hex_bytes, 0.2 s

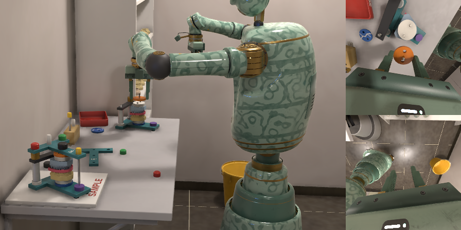R 117 446 2418, 1 100 -1, -21 2 98, 40. L -118 487 1956, 0 100 0, 100 0 2, 51. Base. Camera 1486, 1 28 96, 100 -3 0

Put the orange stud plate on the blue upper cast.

800800800800800800A2E800800800800800800A037C99C76D1
